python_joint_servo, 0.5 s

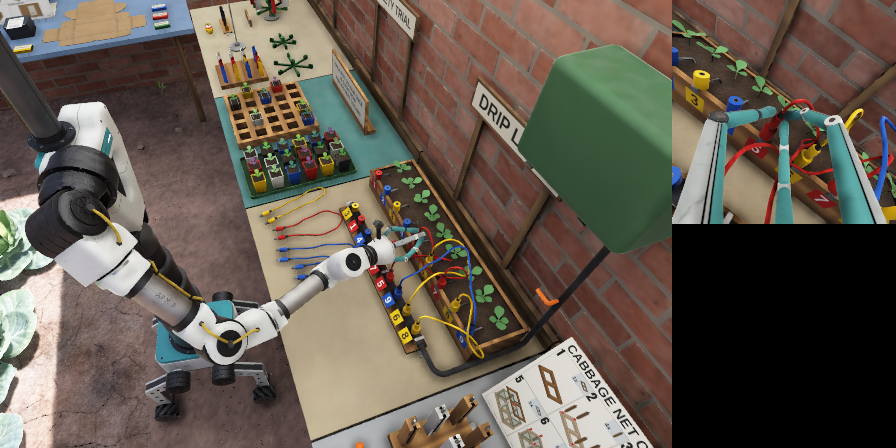R joints 34 26 -54 75 -13 -14 148, 809 -71 146, 87 40 -30, 42 -91 0, 12, tips 0 -20 200, 5 3 200, -9 5 200. Torso joints 427. Base. Camera 436 -760 1156, 10 61 -79, 98 -18 -1
arm.servo_j([0.590, 0.455, -0.942, 1.307, -0.233, -0.242, 2.583])
arm.gripper.move(0.012)
arm.move_thumb(0.000, -0.020, 0.200)
arm.move_index(0.005, 0.003, 0.200)
arm.move_middle(-0.009, 0.005, 0.200)
torso.move(0.427)
base.move(0.000, 0.000, 0.000)

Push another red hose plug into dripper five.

arm.servo_j([0.588, 0.453, -0.940, 1.305, -0.235, -0.241, 2.583])
arm.gripper.move(0.015)
arm.move_thumb(0.000, 0.002, 0.192)
arm.move_index(-0.022, -0.013, 0.185)
arm.move_middle(0.019, -0.011, 0.186)
